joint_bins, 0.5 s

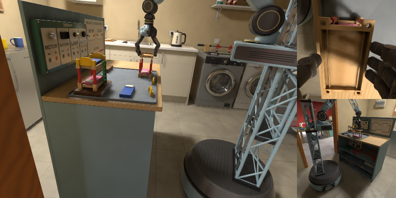R joints -4 35 2 107 -2 37 -17, 697 56 988, 1 0 -100, 92 40 0, 86, tips 0 -59 176, 30 49 178, 0 50 178, -30 50 178. Torso joints 577. Base. Camera 185 1088 1139, 38 -83 -40, -89 -44 8

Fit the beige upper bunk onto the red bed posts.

128 138 128 126 129 122 129 119 128 128 128 128 128 128 128 128 128 128 128 128 128 128 128 128
